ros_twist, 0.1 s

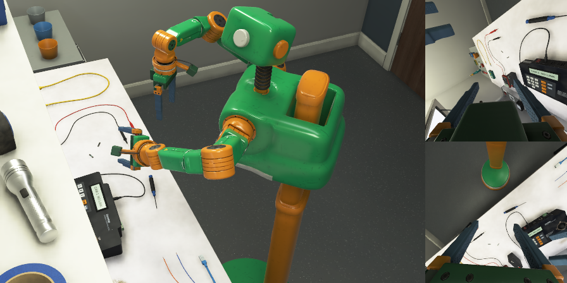R 327 39 270, 0 0 -100, 0 100 0, 80. L 385 212 241, 72 -48 -50, -20 55 -81, 80. Camera -226 1249 1353, 23 -70 -68, -94 -35 4

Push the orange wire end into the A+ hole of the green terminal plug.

right_twist: {linear: {x: 0.000, y: 0.000, z: 0.000}, angular: {x: 0.00, y: 0.00, z: 0.00}}
right_gripper: {position: 0.080}
left_twist: {linear: {x: -0.173, y: 0.185, z: -0.122}, angular: {x: 1.66, y: -0.45, z: -1.35}}
left_gripper: {position: 0.080}
